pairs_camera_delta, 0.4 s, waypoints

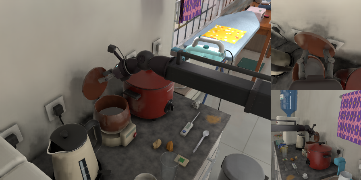R -129 -52 937, -85 28 45, 23 -57 79, 40. Camera 779, 0 -81 -59

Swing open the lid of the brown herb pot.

position x=+10 y=+29 z=-13 rotation rx=-1.9 ry=+5.9 rz=-1.7
